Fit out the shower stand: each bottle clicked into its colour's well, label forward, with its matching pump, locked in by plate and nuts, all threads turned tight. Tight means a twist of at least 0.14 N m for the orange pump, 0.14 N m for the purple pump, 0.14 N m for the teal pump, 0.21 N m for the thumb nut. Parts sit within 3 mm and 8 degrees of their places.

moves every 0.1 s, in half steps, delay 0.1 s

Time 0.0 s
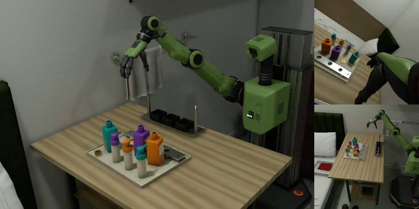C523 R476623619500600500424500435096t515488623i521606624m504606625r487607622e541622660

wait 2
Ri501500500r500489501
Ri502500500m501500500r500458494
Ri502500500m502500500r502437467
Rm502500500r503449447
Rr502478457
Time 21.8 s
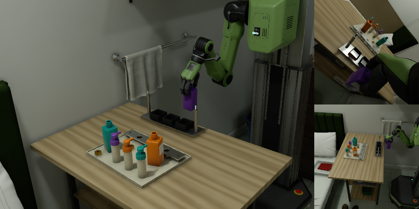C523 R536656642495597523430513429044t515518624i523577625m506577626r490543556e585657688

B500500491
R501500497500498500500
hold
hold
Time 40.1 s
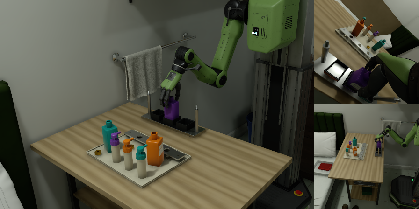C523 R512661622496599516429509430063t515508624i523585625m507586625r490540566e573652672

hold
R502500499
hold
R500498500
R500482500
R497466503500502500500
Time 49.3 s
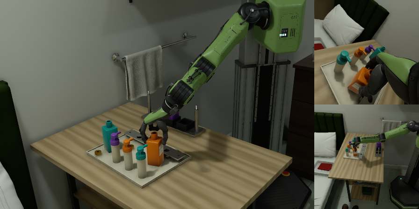C523 R491664538500600499408501539049t515515624i523579626m507579625r490540566e544618598

Rt502524495i499491498m499491497r500500498
Rt504543485i498481495m499482493r500500497
Rt505550479i498475493m499476491
Ri498474493m499476491r500500497
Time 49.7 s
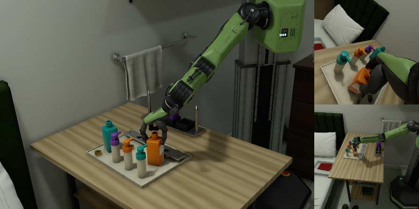C523 R491664538500600499408501539044t515518624i523577625m506577625r490540564e544618598

Rt505550478i498471492m499473490r500500497
Rt505548479i498472492m499474490
Rt505544483i498475494m499476492r500501497
Rt504538486i497479495m499480493
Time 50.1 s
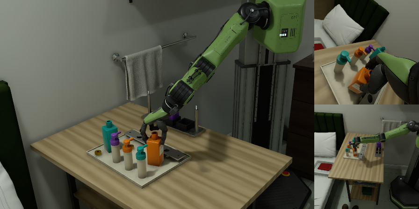C523 R491664538500600499408501539043t515519624i524577625m507577625r490540561e544618598

Rt503533490i497482496m499483495r500501497
R500494500t503528493i498485497m499485496r500501497
R500482500t503526493m499486496
R509470496500498500500t503525494i499486498r500501498
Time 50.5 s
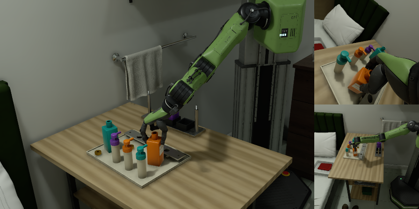C523 R491663538500600499408501539044t515518624i523577625m507577625r490542557e544618598

R523464488502492499500t502527493i499485497r500501499
R548462479502482499500t503534490i499481496m499483495
R576460470502470499500t503538487i498479495m499481494
R597462468504458499500t503541485i498478494m499479493
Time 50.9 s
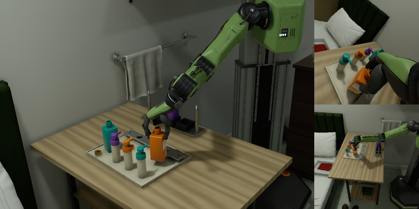C523 R496657536500600499406501533044t516518624i524577625m507577625r490543555e544618598

R608462468504450499500i498478495
R611464471504444499500t504540486
R613464474504440500500m499480493
R613466481503438501500t504538487i498479495m499481494
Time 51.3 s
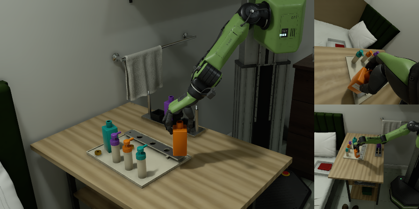C523 R517649530500600502400500500044t515518624i523577625m506577625r490543555e548624600

R616466484501434504500t503536488i498480495
R616466488500432506500t503535489i499481496m500482495
R617464492501430508500t503534490i499482496m500483495
R613464498501432508500
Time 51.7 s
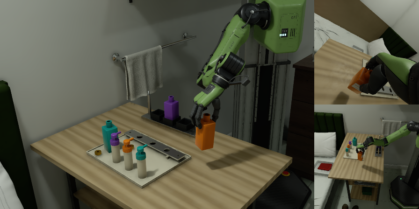C523 R540642527496600503411497455044t515518624i523577625m506577625r490543555e553630601

R607466503501438508500t503533490
R587470506502450506500m499484495
R563478507503466503500
R538486504503482501500
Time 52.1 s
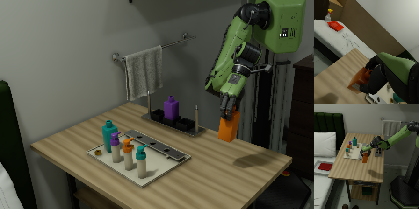C523 R560635528489599500439493421044t515518624i524577625m507577625r490543555e562636600

R516494502502492499500
hold
hold
R521504498497494497500
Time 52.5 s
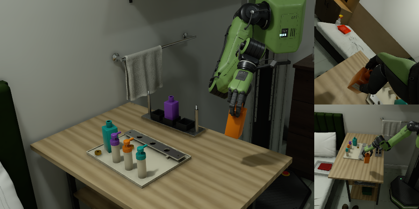C523 R565633528488599501446494416044t515518624i524577625m506577625r490543555e565636599

R547506499491486495500
R578506506490478491500
R600502514493472488500
R615496523492462490500
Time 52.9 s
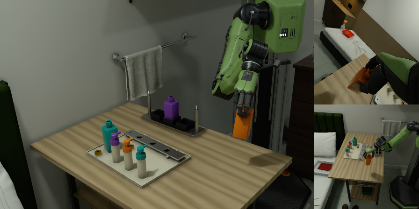C523 R574634528491600495453492412044t515518624i524577625m506577625r490543555e570640600

R620486530491454495500
R614474536487452499500
R600466540485456500500
R574470535488468498500
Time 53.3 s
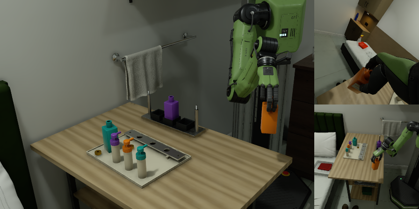C523 R597631534498599487481487403044t515518624i524577625m506577625r490543555e587646602

R548478524495480498500
R524488512499490498500
hold
hold
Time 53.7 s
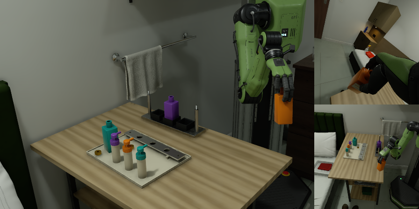C523 R608626539501598481498481402044t515518624i524577625m506577625r490543555e597648603

hold
hold
hold
R501500502
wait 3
B500500498
B500500491
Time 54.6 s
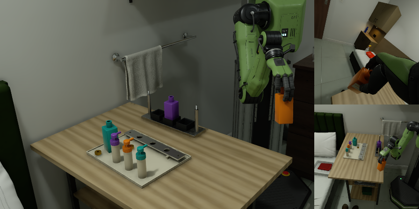C523 R609626539502598482498482402044t515518624i524577625m506577625r490543555e598648603

R500500500 B500500481
B500500469
R498500501 B500500459
B500500449
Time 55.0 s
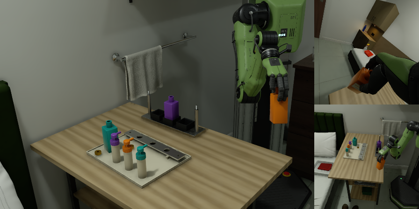C523 R603626541501598482493482402044t515518624i524577625m506577625r490543555e595648605

B500500441
B500500434
R498500501 B500500428
B500500423
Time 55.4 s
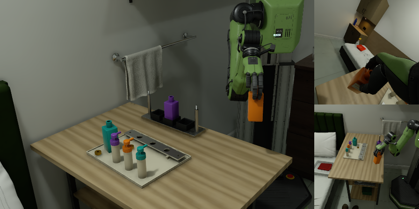C523 R583626548498598482477482404044t515518624i524577625m506577625r490543555e585648613

B500500419
R501498502500500500500 B500500416
B500500415
B500500415
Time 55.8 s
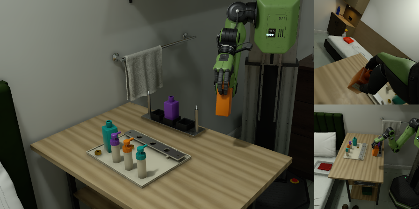C523 R558627565494598483456482412044t515518624i524577625m506577625r490543555e575648627

R500500500 B500500417
B500500421
B500500426
B500500432
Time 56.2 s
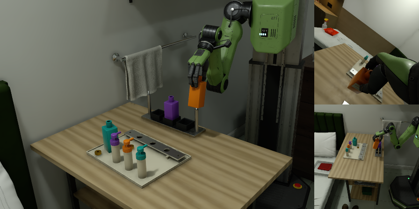C523 R536627588490598485436482425044t515518624i524577625m506577625r490543555e568648644

B500500439
B500500446
B500500455
B500500465
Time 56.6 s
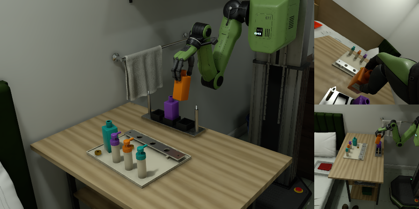C523 R524627608487598487424482438044t515518624i524577625m506577625r490543555e565648658

B500500476
R501500497 B500500487
hold
hold
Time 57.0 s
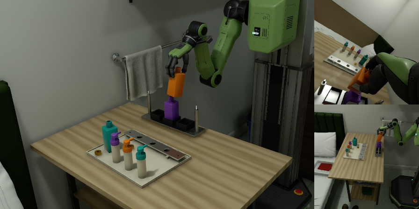C523 R520627617486598488419482444044t515518624i524577625m506577625r490543555e565648664

hold
hold
R507508486497498497500
R517520472495494493500
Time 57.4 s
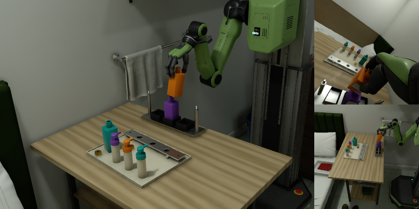C523 R520627617486598488419482444044t515518624i524577625m506577625r490543555e565648663

R524548462504488483500
R524574462515484479500
R520592468520482479500
R514592475516482487500
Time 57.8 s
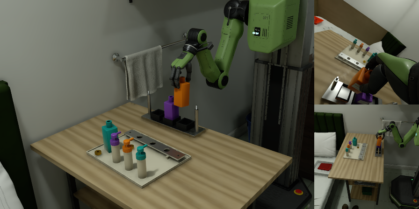C523 R525638610499600492423494436044t515518624i524577625m506577625r490543555e572650660

R510576483510486494500
R508550488506492498500
R505524496502496499500
R502508499
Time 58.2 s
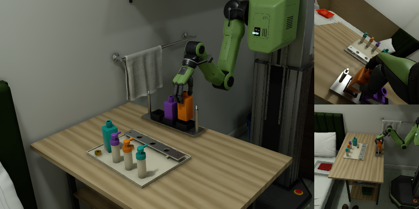C523 R527652607504600500429503430044t515518624i524577625m506577625r490543555e579652661

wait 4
R500498500
hold
hold
hold
R498488505503500501500
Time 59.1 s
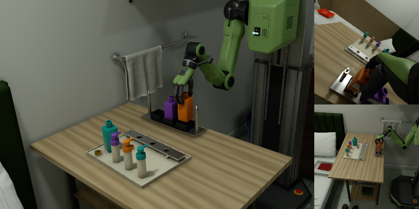C523 R527652607504600500429503429044t515518624i524577625m506577625r490543555e580653661

R496478510
R496474510503502501500
R495478509500504500500
R498486505
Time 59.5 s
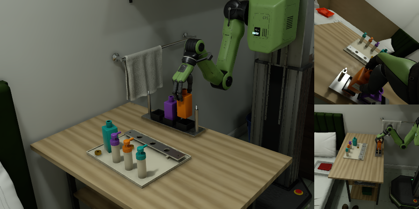C523 R526648608504600501429503430044t515518624i524577625m506577625r490543555e577652660

hold
hold
hold
B500500503
B500500510
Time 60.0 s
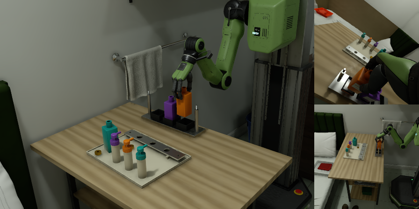C523 R526647609504600501428503431044t515518624i524577625m506577625r490543555e576651660

B500500516
B500500514
hold
hold
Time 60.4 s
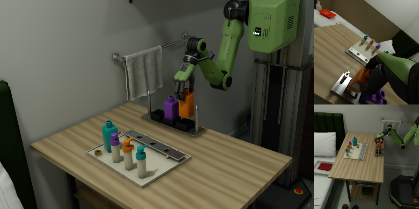C523 R528647605504600501430503428044t515518624i524577625m506577625r490543555e576651658

hold
R498510505500502500500 B500500500
R497520508501502502500
R496524510501502502500
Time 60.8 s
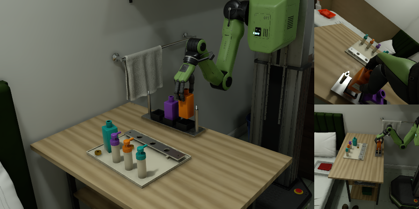C523 R528649605504600501430503429044t515518624i524577625m506577625r490543555e577652658

R495520509501502502500
R496514506
hold
hold
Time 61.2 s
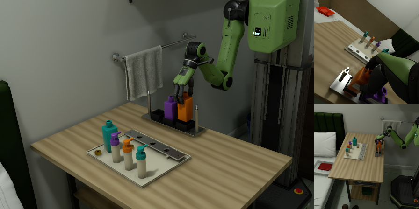C523 R527652607502600501429503430044t515518624i524577625m506577625r490543555e578653662

hold
R500504500
R500508500
R502516499
R502520499
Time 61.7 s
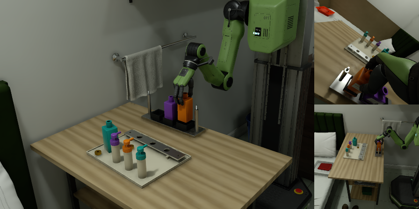C523 R527654607502600501429503430044t515518624i524577625m506577625r490543555e579653663

R502518499
R500512500
hold
hold
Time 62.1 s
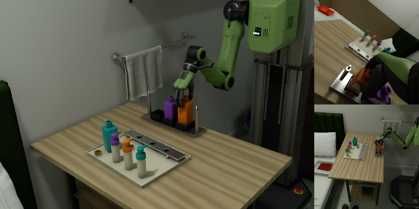C523 R527657607503600501429503430044t515518624i524577625m506577625r490543555e580654664

hold
R500506500
R500512500
R500516500
R500518500
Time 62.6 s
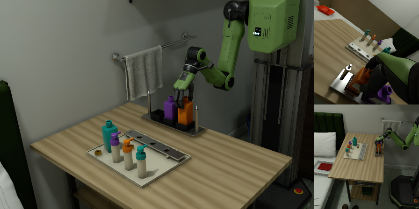C523 R527658607502600501429503430044t515518624i524577625m506577625r490543555e581655665

R500518500
R500516500
R501516502
R501516502
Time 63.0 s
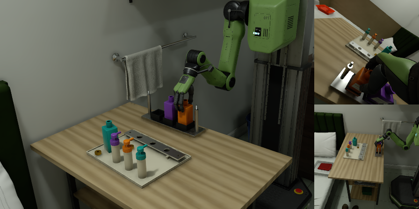C523 R527662607502600501429503430044t515518624i524577625m506577625r490543555e583655667

R503522503t503534489i497481496m500484495
R503530503501500497500t504536488i497480496m500483495
R503536503t504538488i499480496m499481495
R501540504t505542485i499478495m499479493
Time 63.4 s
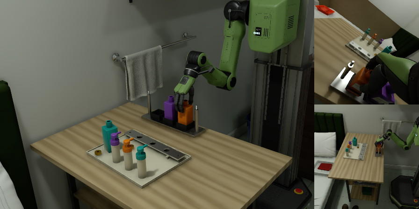C523 R527663607501600500429501430044t515518624i522576625m507576625r490543555e584655668

Rt505544483i499476494m499478492
R502538506t505544484m499478493
hold
hold
R501526504
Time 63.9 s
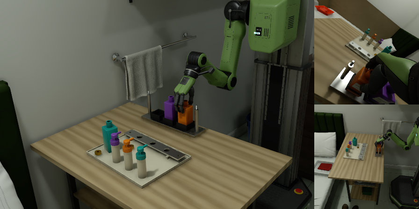C523 R527663607501600500429500430043t515518624i523576625m506576624r490543555e584656668

R501514502t505542485i498478495m500479494
R500504500
R500494500
R501494502t504541486i499479495m499480494
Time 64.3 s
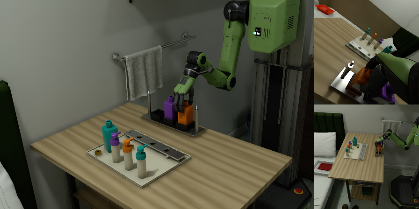C523 R527663607502600501429502430043t515518624i523576625m506576625r490543555e583656667

R501494502t504539487
Rt504537488i499480496m499481494
Rt503535489i498481496m499482494
Rt503534490i498482496m499483495
Rt502533490i498483496
Rt502525494i499487498m500487497
Rt501509499i500495500m500496499
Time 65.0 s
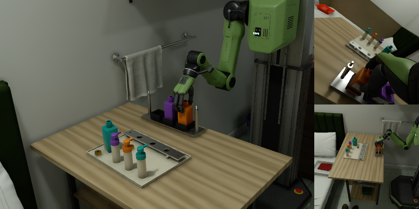C523 R527662607503600501429503430044t515518624i523577625m506577625r490543555e583655667

Rt500499500i500501500m500501500
Rt500498500i500502500m500502500
Rt500497500i500503500m500503500
R500498500t500496500i500503500m500503500
Rt500490500i500509500m500509500r500498504
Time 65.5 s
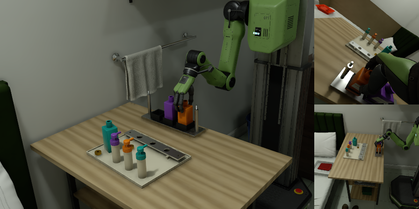C523 R527662607503600502429503430051t515515624i524580626m506580626r490543555e583655667

Rt500493500i500506500m500506500r500499505
Rt500496500i500502500m500502500r500500506
Rr500499506
Rt500501500
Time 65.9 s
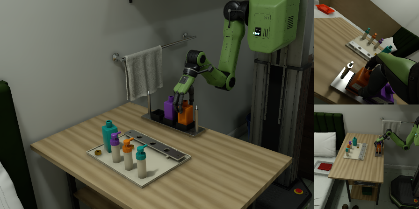C523 R527662607503600502429503430064t515507624i524586626m506586626r490542561e583655667

Rr500498504
hold
Rr500500501
hold
R500496500
R500480500
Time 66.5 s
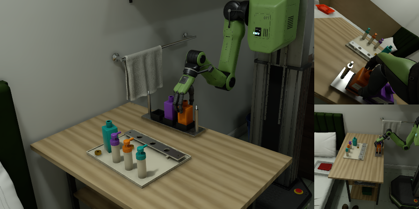C523 R527662607503600502429503430062t515508624i524585626m506585626r490540566e583655667

R498460501500500500500
R483440507501502504500
R468432513505502507500
R464442512504504509500
